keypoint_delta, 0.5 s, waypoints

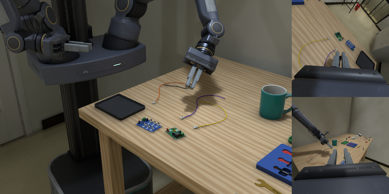R -197 350 1055, 98 7 -17, -16 -12 -98, 22. L 138 502 1086, -41 62 -67, -89 -41 18, 7. Camera 602, -1 45 89, 100 3 0

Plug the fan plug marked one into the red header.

R548522464498502531510490533 L487487495527493479509495493
